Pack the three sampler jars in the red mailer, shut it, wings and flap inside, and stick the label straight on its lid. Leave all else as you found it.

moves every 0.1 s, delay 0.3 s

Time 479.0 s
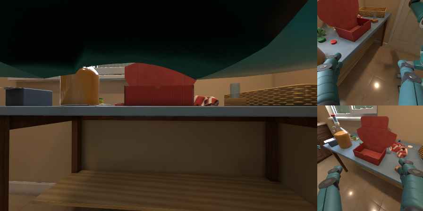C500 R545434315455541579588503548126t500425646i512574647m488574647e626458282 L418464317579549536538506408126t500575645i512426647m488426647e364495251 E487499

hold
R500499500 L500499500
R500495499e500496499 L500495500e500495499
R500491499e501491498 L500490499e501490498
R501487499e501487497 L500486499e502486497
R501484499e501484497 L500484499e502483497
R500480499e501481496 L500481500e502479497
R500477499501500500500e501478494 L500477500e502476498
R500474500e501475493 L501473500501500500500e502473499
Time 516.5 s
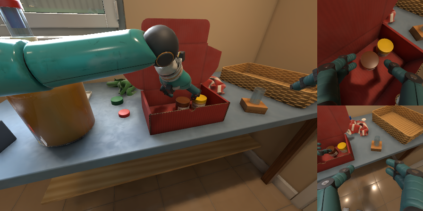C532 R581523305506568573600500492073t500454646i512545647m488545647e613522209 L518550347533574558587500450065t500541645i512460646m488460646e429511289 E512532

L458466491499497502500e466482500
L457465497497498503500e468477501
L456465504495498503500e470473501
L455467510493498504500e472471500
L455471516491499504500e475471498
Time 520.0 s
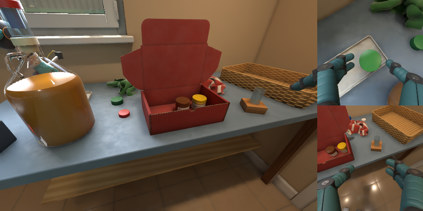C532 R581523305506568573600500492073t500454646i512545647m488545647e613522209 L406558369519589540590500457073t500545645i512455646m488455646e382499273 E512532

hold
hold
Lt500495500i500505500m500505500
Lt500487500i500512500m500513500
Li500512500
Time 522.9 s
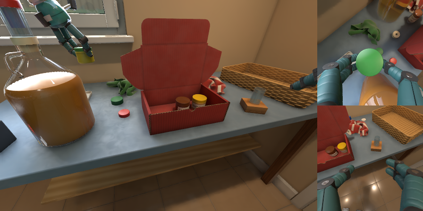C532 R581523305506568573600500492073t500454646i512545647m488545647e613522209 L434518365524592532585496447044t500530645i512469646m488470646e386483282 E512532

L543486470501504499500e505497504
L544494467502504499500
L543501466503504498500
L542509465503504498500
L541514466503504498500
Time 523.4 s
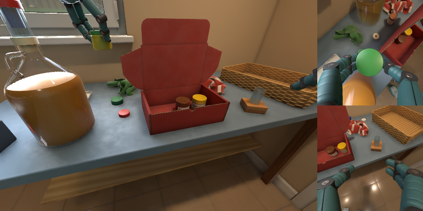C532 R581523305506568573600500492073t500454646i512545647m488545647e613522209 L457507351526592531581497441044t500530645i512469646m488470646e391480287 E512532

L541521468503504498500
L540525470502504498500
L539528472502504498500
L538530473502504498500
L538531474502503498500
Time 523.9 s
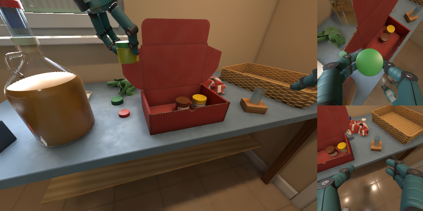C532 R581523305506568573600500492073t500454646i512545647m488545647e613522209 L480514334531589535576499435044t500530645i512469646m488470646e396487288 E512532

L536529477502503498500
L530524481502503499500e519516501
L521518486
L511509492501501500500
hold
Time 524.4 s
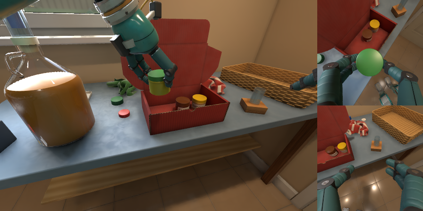C532 R581523305506568573600500492073t500454646i512545647m488545647e613522209 L500530320536586536572499431044t500530645i512469646m488470646e407500289 E512532

L500500500
hold
hold
B500497503
B501493507
B501489512
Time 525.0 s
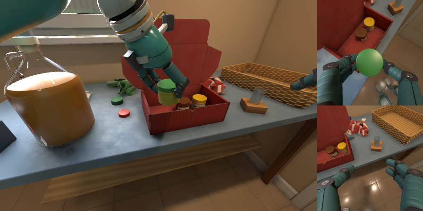C532 R581523305506568573600500492073t500454646i512545647m488545647e613522209 L504533317536586537571500430044t500530645i512469646m488470646e411503289 E512532

B502484517
B503479522
B504475527
B504472530
B504469533
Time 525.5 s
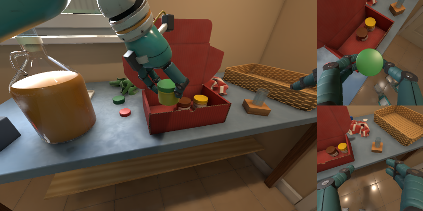C532 R581523305506568573600500492073t500454646i512545647m488545647e612522208 L504533317536586537571500430044t500530645i512469646m488470646e411503290 E512532

B505466536
B505464539
B505464540
B506463541
B506462540
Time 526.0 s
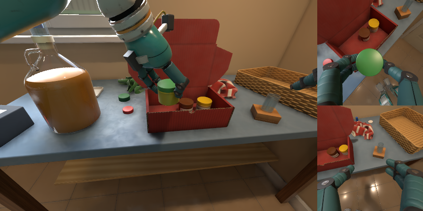C532 R581523305506568573600500492073t500454646i512545647m488545647e611522207 L504533317536586537571500430044t500530645i512469646m488470646e411503291 E512532

B506463539
B505464538
B505466537
B504469534
B504472531
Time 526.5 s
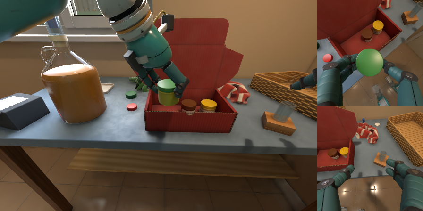C532 R581523305506568573600500492073t500454646i512545647m488545647e611522207 L504533317536586537571500430044t500530645i512469646m488470646e410503291 E512532

B504475527
B503479523
B502483518
B501487514
B501492509
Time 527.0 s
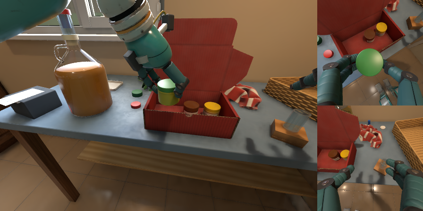C532 R581523305506568573600500492073t500454646i512545647m488545647e612522208 L504533317536586537571500430044t500530645i512469646m488470646e411503290 E512532

hold
hold
hold
hold
hold
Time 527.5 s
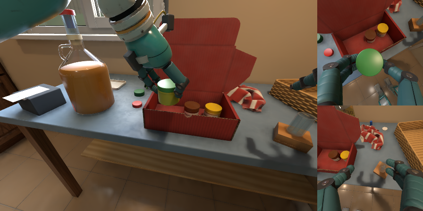C532 R581523305505568573600500492073t500454646i512545647m488545647e613522209 L504533317536586537571500430044t500530645i512469646m488470646e411503289 E512532

hold
hold
L503503509499495500500
L508506519498490501500
L512510528497485502500
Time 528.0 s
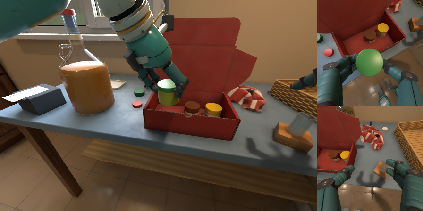C532 R581523305506568573600500492073t500454646i512545647m488545647e613522209 L504533317536586537571500430044t500530645i512469646m488470646e411503289 E512532

L514513533497482502500
L512513530497483502500
L509510523498487502500
L504505512499493501500
L502501504
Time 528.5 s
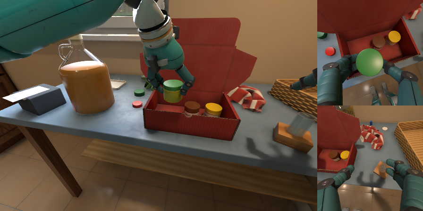C532 R581523305506568573600500492073t500454646i512545647m488545647e613522209 L509539330525588540586500448044t500530645i512469646m488470646e422505291 E512532

hold
hold
L500508501
L501518502e499505497
L502528503e500509495
L502532504e502512494
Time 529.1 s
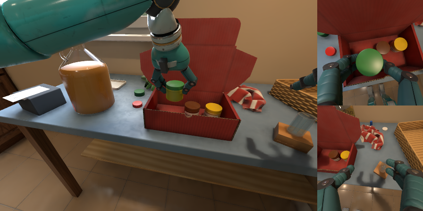C532 R581523305506568573600500492073t500454646i512545647m488545647e613522209 L510540335520589541590500456044t500530645i512469646m488470646e429505293 E512532

L502533503e502513493
L501528502e502511493
L500521501e501508494
L500518500e501507496
L500512500e501505497
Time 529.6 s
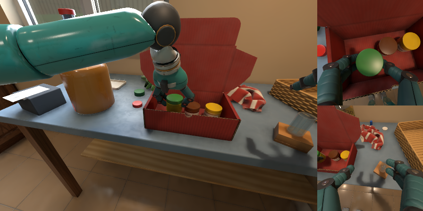C532 R581523305506568573600500492073t500454646i512545647m488545647e613522209 L511555336520589540590500456044t500530645i512469646m488470646e429510290 E512532

L500507500t500488498i500510498m500510498e500503498
L500503500t500496499i500503499m500503499e500501499
L500502499500499500500t500501500i500499500m500499500e500501500
Lt500502500i500498500m500498500
Lt500503500i500497500m500497500
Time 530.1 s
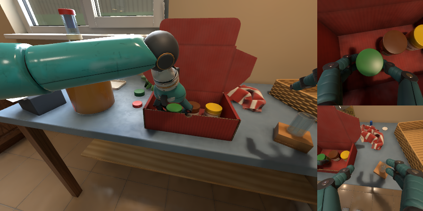C532 R581523305506568573600500492073t500454646i512545647m488545647e613522209 L511563337520589541590500456044t500531645i512469646m488470646e430513288 E512532

Lt500504500i500496500m500496500
Lt500508500i500492500m500492500
hold
hold
Li500498500m500498500
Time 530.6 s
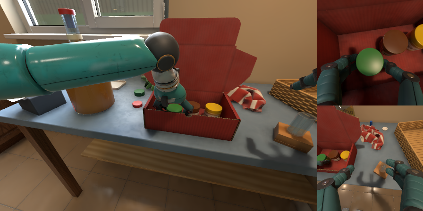C532 R581523305506568573600500492073t500454646i512545647m488545647e613522209 L511563336520589541590500457052t500535645i512466646m488466646e430513288 E512532

hold
hold
R494500504502500500500t500505500i500495500m500495500 L499490498
R488499509504501500500 L498479496
R482499514506501499500t500505500i500495500m500495500 L497466493
R477499518507501499500t500505500i500495500m500495500 L496457490t500496500i500504500m500504500
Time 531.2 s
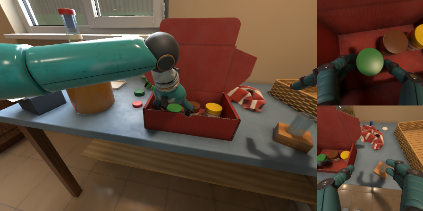C532 R581523305506568573600500492073t500454646i512545647m488545647e613522209 L511563336519589541590500457064t500541645i512460646m488460646e430513288 E512532

R473499521508502499500t500505500i500495500m500495500 L498451493501501499500t500488500i500512500m500512500e495480511
R471499523509502499500i500497500m500497500 L502449498502502499500t500488500e499476513
R470499524510502498500t500511498i500491499m500491499 L506448507503503499500t500488500i500512500m500512500e505475513
R469499524510502499500t500503500i500497500m500497500 L511448512503504498500t500488500i500512500m500512500e510474513
R469499524510502499500t500499500i500499500m500499500 L513448515503504498500t500495500i500504500m500504500e512472513
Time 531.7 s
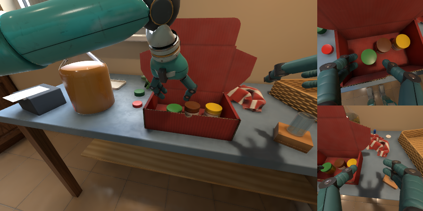C532 R569522315509558581599500490058t500462646i512537647m488537647e605527216 L510542333521588542590500456052t500535645i512466647m488466646e427507291 E512532

R469499524510502499500i500503500m500503500 L513448516504504498500t500495499i500504499m500503499
R470499523510502499500e475507516 L513447516504504498500t500497500i500503500m500503500
R470499523510502499500e475505516 L513448516505504498500t500496500i500505500m500504500
R470499524510501498500e474504515 L514450518505504498500
R469499524510501498500e472503515 L515452522505504498500i500501500m500501500
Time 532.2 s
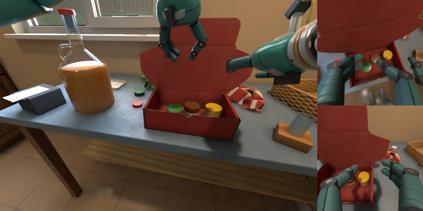C532 R553522328513543589599499486053t500464645i512535646m488535646e591533227 L516514340527585546587500450029t500523645i512477646m488477646e432493298 E512532

R469499523510502499500e472502514 L516458528505504497500t500492497i500506498m500506498
R469499524510502499500e472500515 L518467533505505497500t500499500i500501500m500501500
R472499522509501499500 L520483538505506496500t500495498i500504499m500504499
R476499519508501499500 L520497540505505496500t500504501i500499501m500499501
R481500515506501499500 L516508534505504496500t500503501i500499501
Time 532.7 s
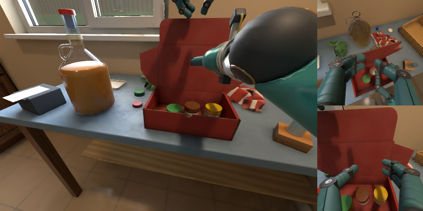C532 R536521341518526595598499482055t500464645i512536646m488536646e576535235 L525489353534579551582501443017t500516644i512483646m488482646e441477302 E512532

R485499512505501500500 L512510525504504497500
R492500506 L505509514
hold
L500501501
L500501500
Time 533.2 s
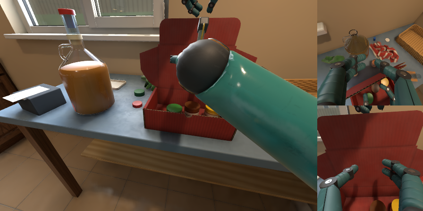C532 R525520350520514597598500480055t500464645i512536646m488536646e564534241 L534489369543574552577500436019t500519645i512482647m488482646e450473301 E512532

hold
hold
R501501496 L499498498
R503502493 L499498495501501500500
R503502497e504500499 L499503496
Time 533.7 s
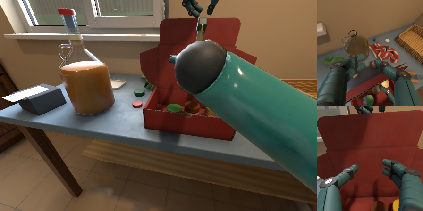C532 R525520350520514597598500480055t500464645i512536646m488536646e564534241 L534490370543573552577500436020t500519645i512482647m488482646e451474301 E512532

R502501503e502497503 L500510499
R502501508e500496505 L500516500
R502502510e499497506 L500519499
R502502508e499497505 L499513494
R501500505e499498504 L498505488
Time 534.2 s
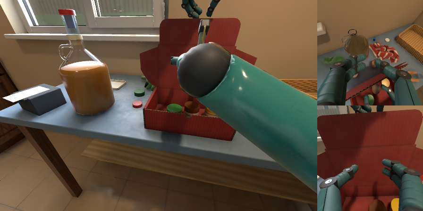C532 R527521349520514597598500480055t500464645i512536646m488536646e565534240 L533492369544573553577500436020t500519645i512482647m488482646e449476301 E512532

R500499503 L496498482
R500501501 L495499479499500500500
L494498475e486504500
L495499471e485505500
L495502472e487507499
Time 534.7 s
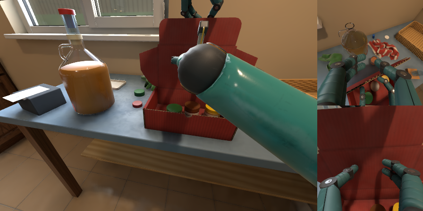C532 R527521353520514597598500480055t500464645i512536646m488536646e565533243 L532496363544573553576501436020t500519645i512482647m488482646e446481301 E512532

L496506475t500501501
Ri500500501 L496509478
R501500502500500499500 L496513481t500503501
L497514484
L498514487
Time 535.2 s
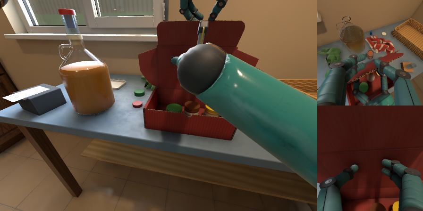C532 R527521352520514597598501479055t500464645i512535646m488536646e565533242 L529496349544573553577500436018t500517645i512482647m488482646e439484301 E512532

R501499503 L499513490
Ri500501502 L499513492t500503501
L499514494m500501500
R501500501i500502502 L499515495499500500500t500500499m500502500
R500505493i500503501 L499515496t500499499
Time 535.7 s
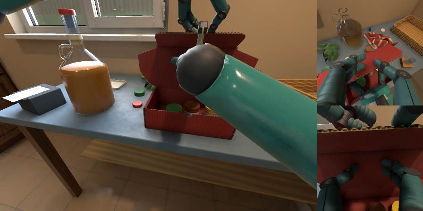C532 R527521352521514597598500479054t500464645i512534646m488536646e564533242 L528502342544573553577500436021t500519646i512482647m488481647e436490299 E512532

R500511482 L499515497m500503500
R502514469500498500500e513514476 L500515498e497505498
R506512461500496500500i500500499e522514469 L501515500
R514508459500493500500e532512464 L502514504m500499501
R519505461500491500500e539507463 L503514507m500499501
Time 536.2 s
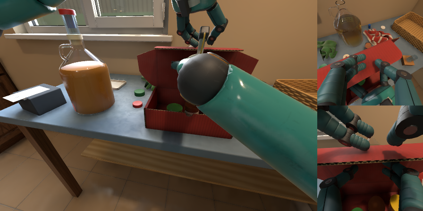C532 R527524347520514597598500479055t500464645i512536648m488536646e565535239 L527509340544573553577500436020t500520645i512482647m488484646e434494298 E512532

R524503468500491500500e543500466 L503513510m500498501
R525501478500491500500e536497469 L503511512m500497502
R523500486500492500500e525498472 L502510512
R518500492500495500500 L502508510m500496502
R509500497500497500500
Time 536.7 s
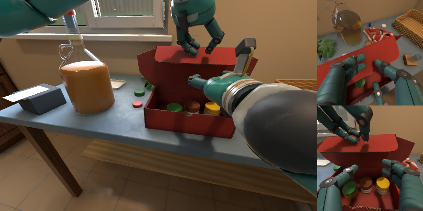C532 R536528327507514599600500493055t500464645i512536647m488536646e582540221 L528514342544573553577500436019t500520645i512482647m488484646e433496297 E512532

R503500500 L501503504m500495502
Lm500495502
Lm500494502
hold
Lm500494501
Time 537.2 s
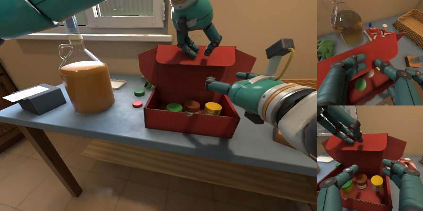C532 R542528324500514599600500500055t500464645i512536647m488536646e591538212 L528516345544573552577500436019t500520645i512482647m488484646e434496297 E512532

R502498502498499499500t500502500i500499500m500499500 L498499500
R507495506495496496500t500507499i500494499m500495499 L496495497m500494501
R512492510491493493500t500502500i500498500m500498500 L492488492
R516490513488491491500t500508499i500493499m500494499 L488481487
R519487515485489489500t500498501i500500501m500500501 L484475484t500508500i500491500m500486501
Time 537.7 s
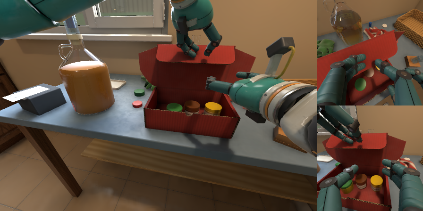C532 R542527324499516599600498502054t500464645i512536647m488535646e592538213 L528515344544573552577500436021t500520645i512482647m488482647e434496297 E512532

R520486516484488488500e542438531 L480472482500501501500t500517500i500482500m500477499
R521487517484488488500 L476472488500503503500t500508500i500492500m500487500
R521487517483488488500t500498500i500501500 L471475499499506506500t500508500i500491500m500491499
R521487517483488488500 L465482511499510509500m500502500e474477501
R520487517483487488500 L460490520500513512500m500504500
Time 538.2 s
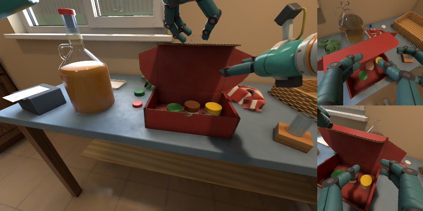C532 R551521332486540591596482522048t500467646i512532647m488533647e611516227 L520503336544573552576501435044t500530645i512472647m488466647e428493298 E512532

R519487517483487488500 L458501524500514514500
R518488518484488488500 L459511524499515514500
R516489520484488488500 L463518526499515514500
R514489522484488488500 L468523530499515514500
R512489523484488488500 L476522535499515514500
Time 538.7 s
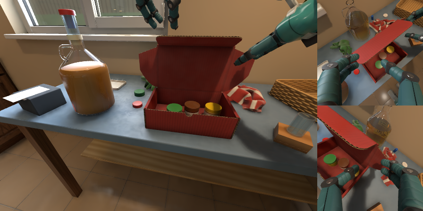C532 R562515340480568571582473549050t500466646i512533647m488533647e619486239 L500499344538582543559514421050t500534645i512467647m488466647e415483298 E512532

R510491525484488488500 L484517541499514513500
R507493523486490490500 L493511539499511511500
R505494519489492492500 L498507532499507508500
R504496512493495494500 L500502521500504505500
R502498505 L501500509
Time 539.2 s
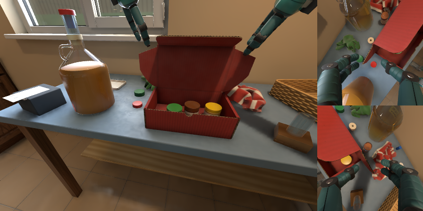C532 R568510352484589544563475574050t500466646i512533647m488533647e608472256 L486509362528591530531521407050t500534645i512467647m488467647e414479298 E512532

L501500502501501501500
hold
L500500500
hold
hold
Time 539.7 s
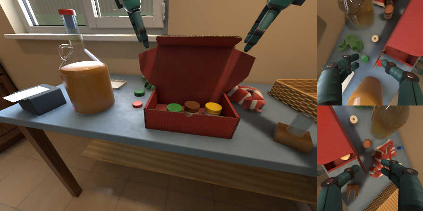C532 R570508356488593535556478579050t500466646i512533647m488533647e597467265 L486510370524593528524522406050t500534645i512467647m488467647e423475301 E512532

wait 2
R497513498505504499500 L499512497505495498500
R494526496511508499500 L499524493510491497500
R493531495513511500500 L500529492512488495500
R495525496514513501500 L502523495512487494500
R496522496513513501500 L502521495512487495500e486519491
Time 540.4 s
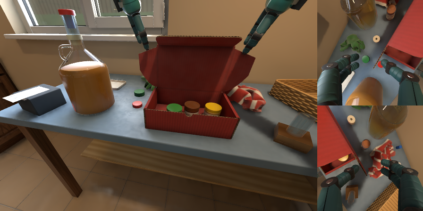C532 R569512356491591540560473576050t500466646i512533647m488533647e598469263 L485513369523591534529527408050t500534645i512467647m488467647e421477300 E512532

R496520496513512500500i500499500 L502519495512487496500i500501500
R496515495514513500500t500504499i500497499m500497499e508515490 L502516494512487495500t500496499i500503499m500504499
R495513493516513501500t500503500i500496500m500496500 L502514492513487494500t500497500i500504500
R495509492515513501500t500505499i500496499m500496499 L501510491513488494500t500495499i500504499m500504499
R495506493513513502500t500511498i500491499m500491499 L502506491512488494500t500489498i500509499m500509499
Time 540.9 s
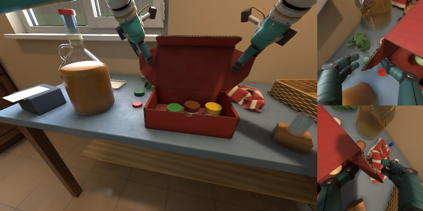C532 R567524354502578562574457551050t500466645i512532647m488533647e607480256 L486525367519578559552543426050t500534645i512467647m488467647e412490295 E512532

R493502495513514503500t500519495i500486497m500485497 L503503492511486493500t500499500i500501500m500501500
R492501495512515503500t500518494i500486496m500484496 L505501492510485493500t500495499i500504499m500505499
R489500495511515503500t500494502i500504501m500501501 L507500492509485493500t500504502i500498501m500499501
R489498495510514503500t500487504 L508499491507486493500e518513498
R487498494510513504500t500485505m500507502 L510498489506487493500m500502501
